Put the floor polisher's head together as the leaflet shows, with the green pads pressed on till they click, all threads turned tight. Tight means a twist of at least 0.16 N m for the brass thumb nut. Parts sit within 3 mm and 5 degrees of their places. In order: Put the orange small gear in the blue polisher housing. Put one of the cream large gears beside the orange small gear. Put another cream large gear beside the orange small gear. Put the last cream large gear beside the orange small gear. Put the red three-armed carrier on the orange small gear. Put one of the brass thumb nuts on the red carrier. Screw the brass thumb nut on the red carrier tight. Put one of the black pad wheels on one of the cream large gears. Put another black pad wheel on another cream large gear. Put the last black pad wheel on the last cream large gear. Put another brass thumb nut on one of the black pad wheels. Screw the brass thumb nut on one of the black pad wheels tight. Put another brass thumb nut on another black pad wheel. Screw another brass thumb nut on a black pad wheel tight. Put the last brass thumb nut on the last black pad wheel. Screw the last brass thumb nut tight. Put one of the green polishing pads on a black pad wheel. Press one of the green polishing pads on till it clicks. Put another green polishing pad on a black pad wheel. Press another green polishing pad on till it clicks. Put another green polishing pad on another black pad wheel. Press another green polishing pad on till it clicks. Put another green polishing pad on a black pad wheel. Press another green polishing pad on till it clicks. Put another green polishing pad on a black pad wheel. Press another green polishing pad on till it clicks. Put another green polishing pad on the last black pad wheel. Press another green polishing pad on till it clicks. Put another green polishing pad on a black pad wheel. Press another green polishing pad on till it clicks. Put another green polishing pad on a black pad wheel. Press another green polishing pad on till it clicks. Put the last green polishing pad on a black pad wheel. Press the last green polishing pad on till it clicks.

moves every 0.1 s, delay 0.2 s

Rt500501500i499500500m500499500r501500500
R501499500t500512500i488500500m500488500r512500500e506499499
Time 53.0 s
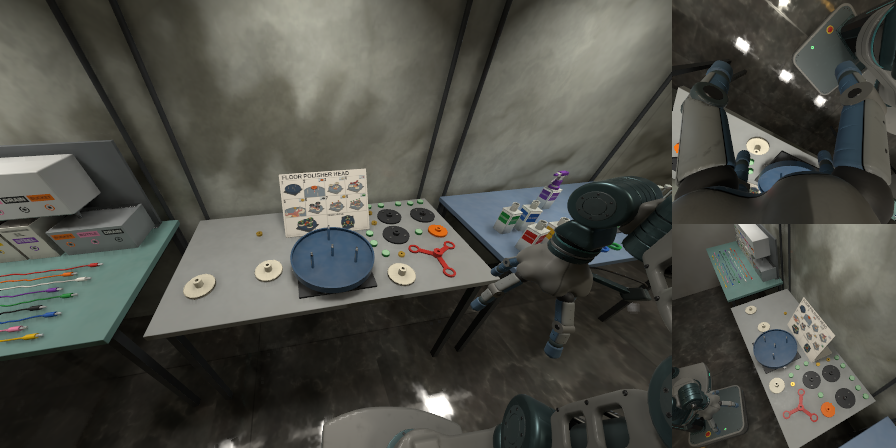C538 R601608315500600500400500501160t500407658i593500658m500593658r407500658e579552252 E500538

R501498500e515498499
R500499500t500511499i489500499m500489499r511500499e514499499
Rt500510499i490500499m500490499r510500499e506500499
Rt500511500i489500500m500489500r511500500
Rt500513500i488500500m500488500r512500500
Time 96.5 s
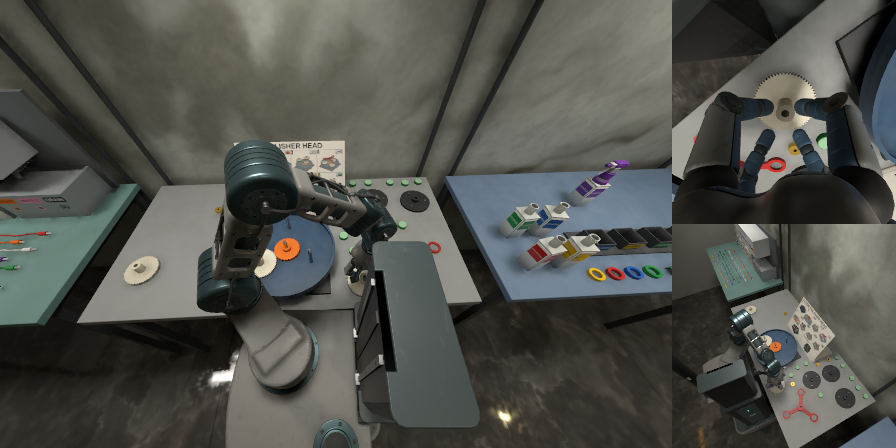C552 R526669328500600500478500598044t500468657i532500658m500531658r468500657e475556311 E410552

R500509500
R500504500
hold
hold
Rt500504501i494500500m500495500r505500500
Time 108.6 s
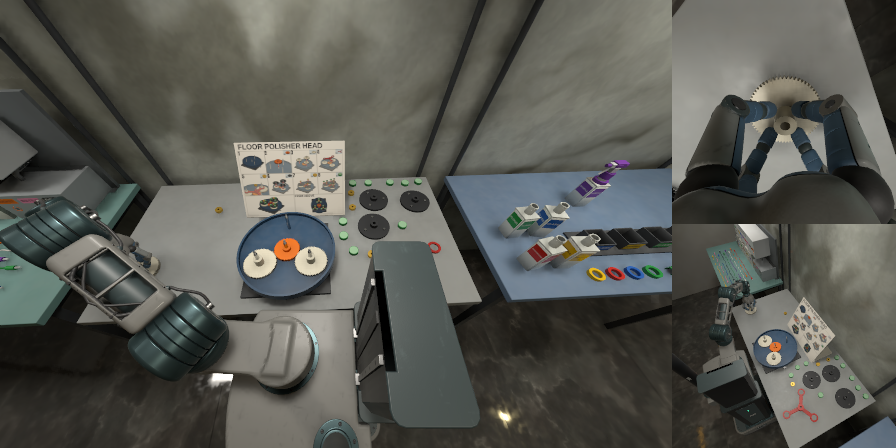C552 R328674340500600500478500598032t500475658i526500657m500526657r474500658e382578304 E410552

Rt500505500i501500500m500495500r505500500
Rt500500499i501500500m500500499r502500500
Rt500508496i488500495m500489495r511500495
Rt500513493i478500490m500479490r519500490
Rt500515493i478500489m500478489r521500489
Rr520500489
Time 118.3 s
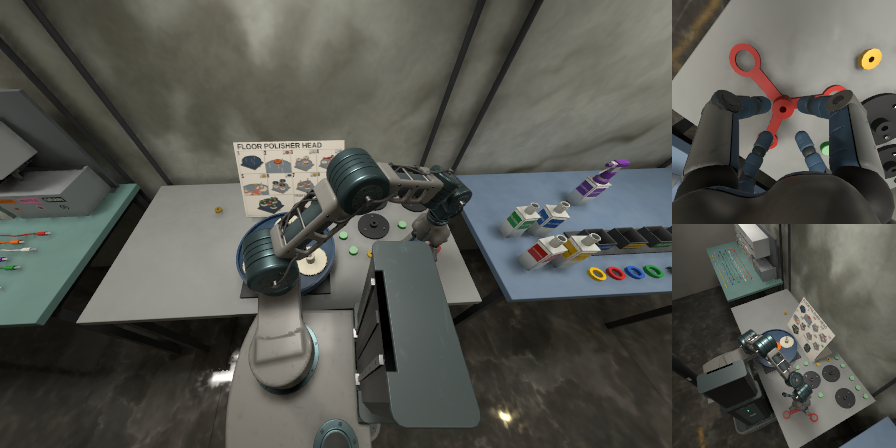C552 R574664348499600500487500599054t500464658i536500657m500537658r464500657e512570327 E410552

R499500500500500499500
hold
hold
hold
R501510502
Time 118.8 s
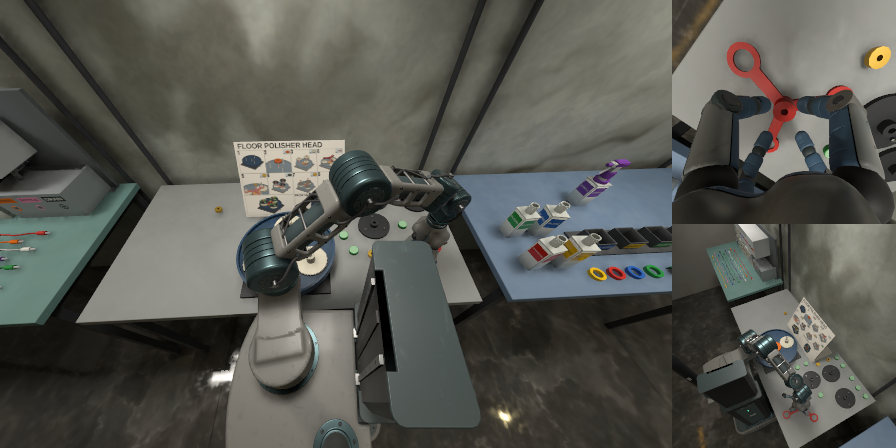C552 R574665348500600500487500599054t500464658i536500657m500537658r464500657e512570327 E410552

R502519504
R502523503
R501521501
R499516499
R500510500
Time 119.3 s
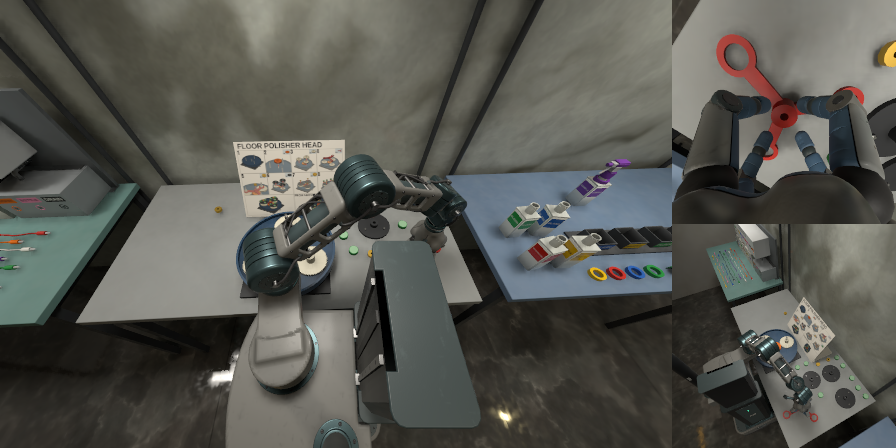C552 R575674349500600500487500599054t500464658i536500657m500537658r464500657e515574328 E410552

R500504500
hold
Rt500505500i495500500m500494500r505500500
hold
Rt500505500i495500500r505500500
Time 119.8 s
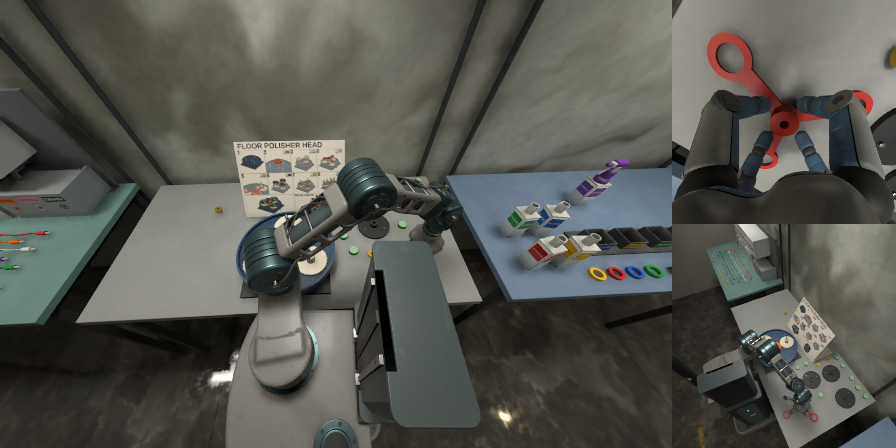C552 R575676349500600500487500599052t500465658i536500657m500536658r464500657e516575328 E410552

Rt500505500i495500500m500494500r505500500
Rt500505500i495500500m500495500r505500500
Rt500505500i495500500m500494500r505500500
Rt500505500i495500500m500499500r505500500
Rt500505498i493500498m500492497r507500498
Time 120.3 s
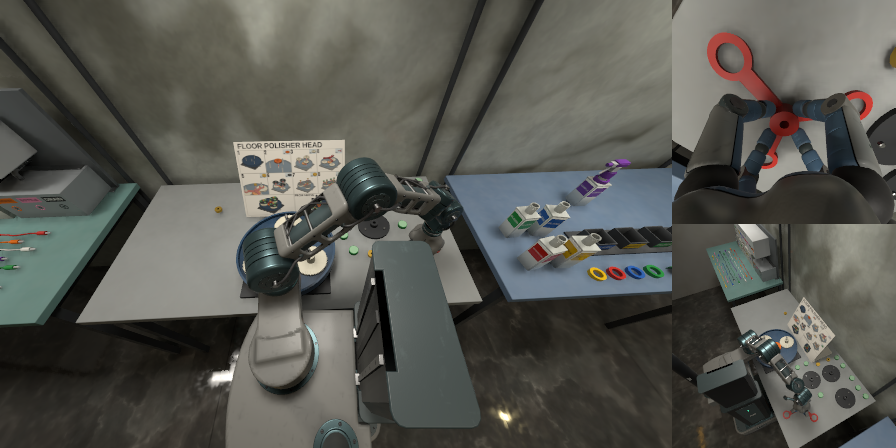C552 R575676349500600500487500599036t500473658i528500658m500528658r472500658e516575328 E410552

Rt500516492i477500488m500475487r523500488
Rt500525485i463500476m500461475r537500476
Rt500528483i459500472m500457471r541500472
Rt500527484i460500473m500458472r540500473
hold
Rt500526485
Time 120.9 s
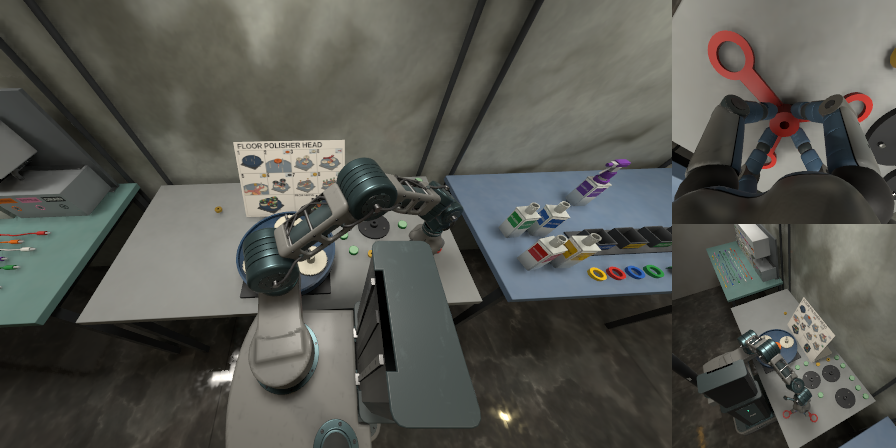C552 R575676349500600500487500599032t500475656i526500657m500526657r475500657e516575328 E410552

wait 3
R497491500500501500500
R493482500500503500500
R481475500500506500500
R468473501499508500500
R459472501499510500500
R454473501500512500500
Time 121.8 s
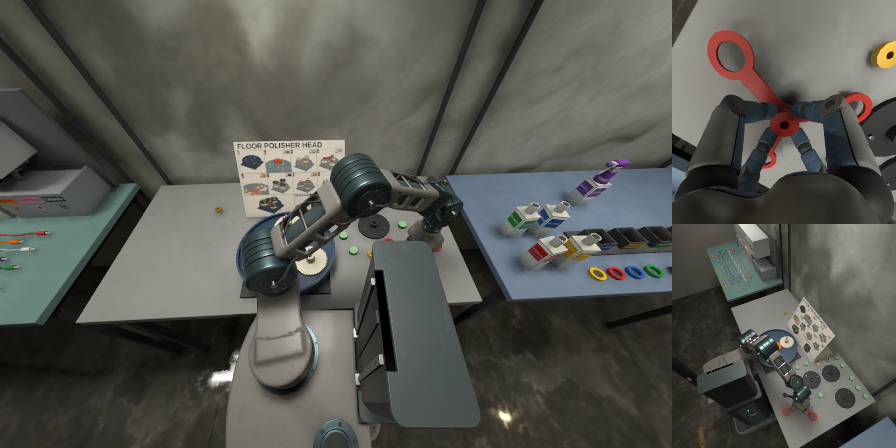C552 R569669349500600500494500600032t500475656i526500657m500526657r475500657e507568327 E410552

R452474501500513501500
R451475501500512501500
R451476501500512501500
R450477501499512501500
R450477502499512501500
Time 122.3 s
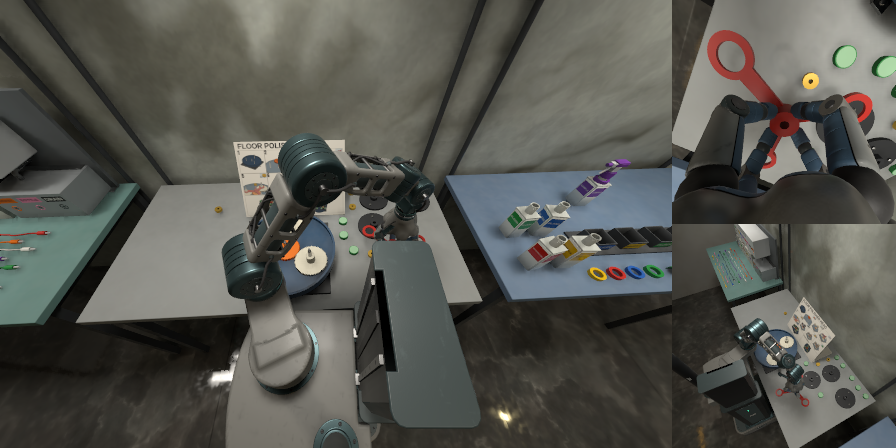C552 R545655350501600501515499599032t500475656i526500657m500526657r475500657e484556321 E410552

R450477502500512501500
R450477501500512501500
R451477501499512500500
R451477502499512500500
R450478502500512501500
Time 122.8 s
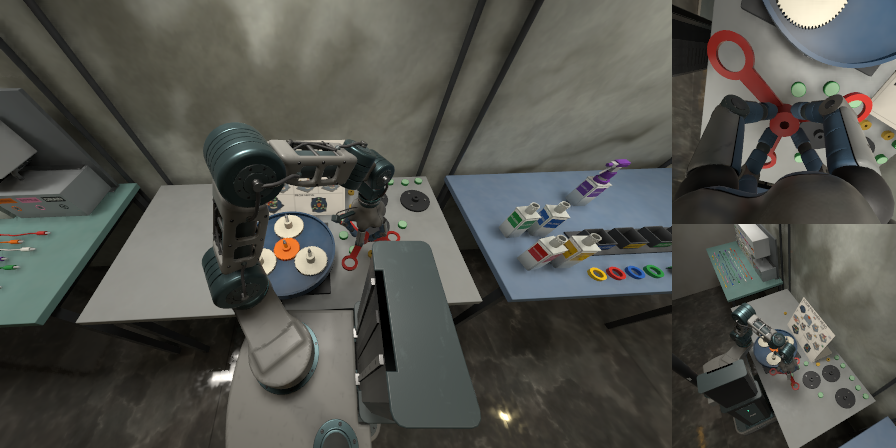C552 R518643351501600500537499593032t500475656i526500657m500526657r475500657e461549313 E410552

R449482501500512501500
R448488501500512501500
R446492501500512501500
R446494501500512501500
R446496501500512500500
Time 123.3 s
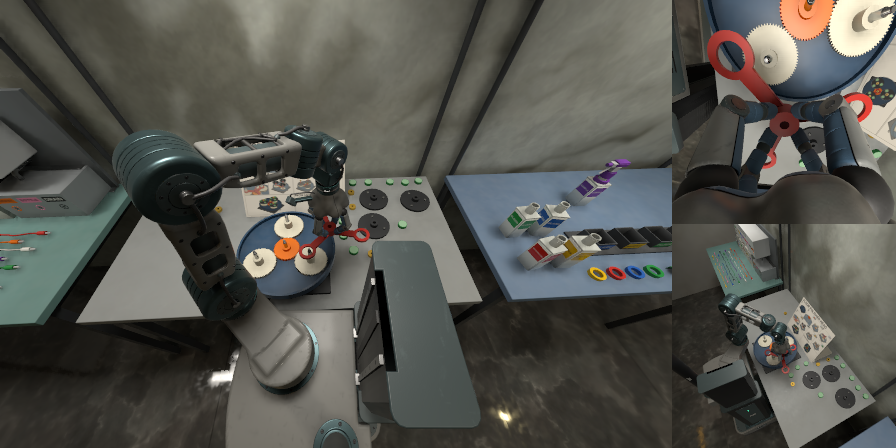C552 R491634352501600500557499582032t500475656i526500657m500526657r475500657e443546300 E410552

R448499501500512500500
R452505500500511501500
R459511500500510501500
R473516500500508501500
R487516500500505501500
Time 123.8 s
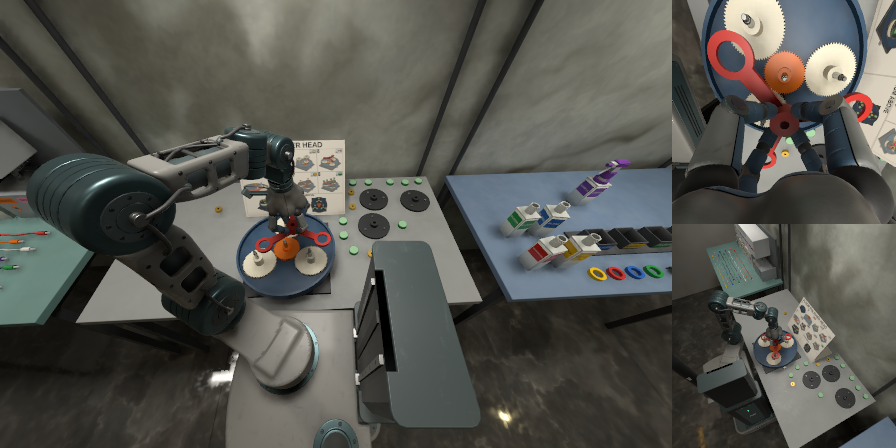C552 R464635353501600500573499568032t500475656i526500657m500526657r475500657e435546290 E410552

R496510501
R499502501500501500500
R500499499
hold
Rt500525486i460501473r540501473
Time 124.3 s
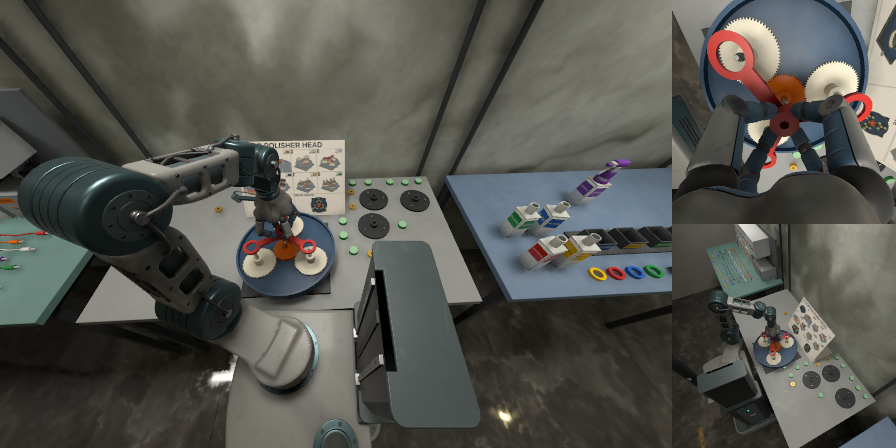C552 R458640353500600500578500563032t500475656i526500657m500526657r475500657e435546291 E410552

Ri460501473r540501473
Ri460501473r540501473
Ri460501473r540501473
Ri460501473r540501473
Ri460501473r540501473
R500500500i460501473r540501473
R500504501500498500500i460501473r540501473
R500509501500497500500i460501473r540501473
R500513501i460501473r540501473
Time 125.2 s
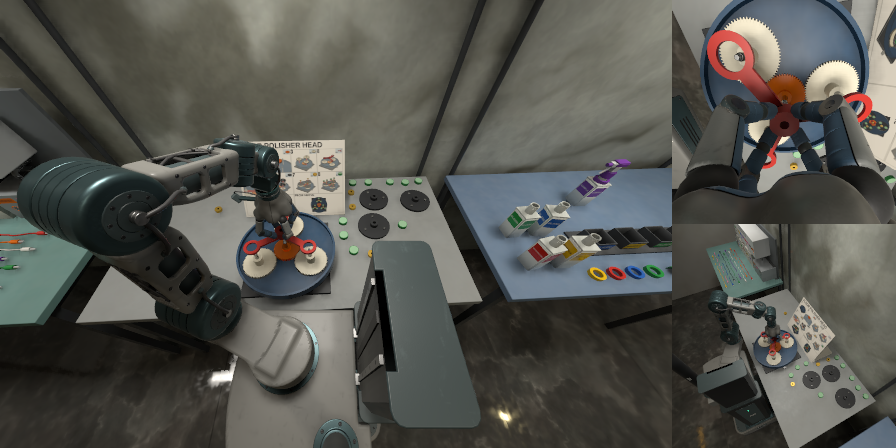C552 R458641353500600500577500564032t500475656i526500657m500526657r475500657e435546292 E410552

R500514500500499500500i460502473r540502473
R500517500i460502473r540502473
R500521499i460502473r540502473
R500522500i460502473r540502473
R500522500i460502473r540502473
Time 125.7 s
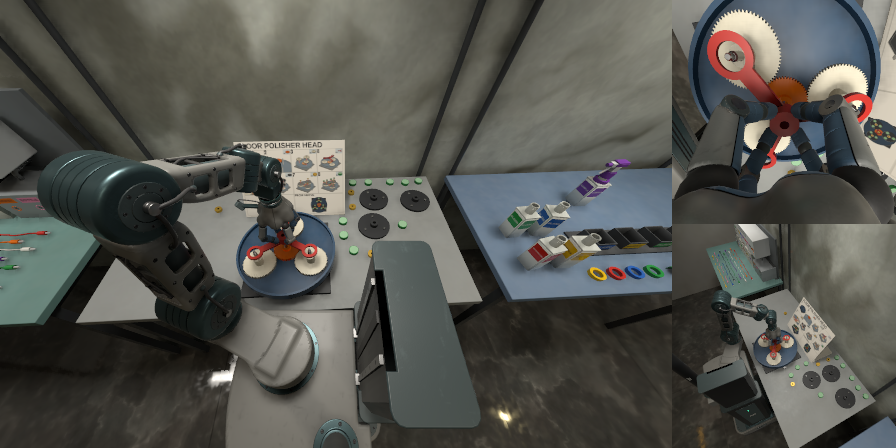C552 R458650353500600500576500565032t500475656i526500657m500526657r475500657e437547296 E410552

R500517500501500500500i460502472r540502472
R500511500i460502472r540502472
Ri460502472r540502472
Ri460502473r540502473
Ri460502473r540502473
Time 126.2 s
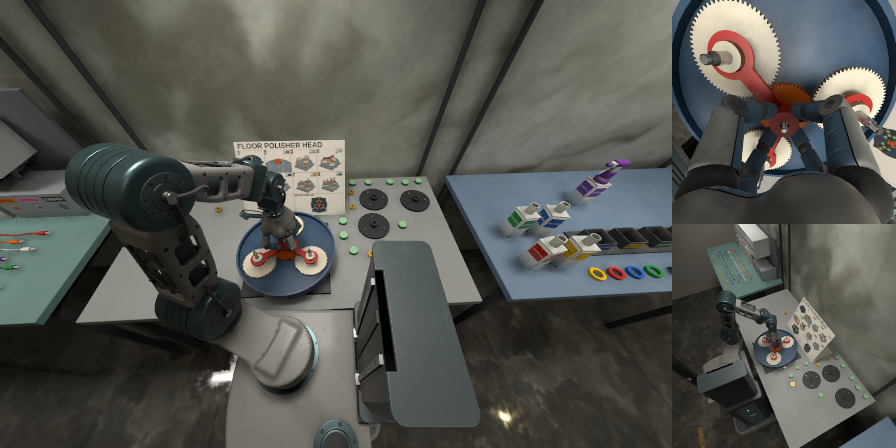C552 R458658353500600500576500565032t500475656i526500657m500526657r475500657e438547300 E410552

Ri460502473r540502473
R501501500t500519490i468501481m500467481r532501481
Rt500507497i488501495m500488495r512501495
Rt500499500i501500500m500501500r499500500
Rt500497500i503500500m500503500r497500500
R500501500t500496500i505500500m500505500r495500500
Rt500491500i509500500m500509500r491500500
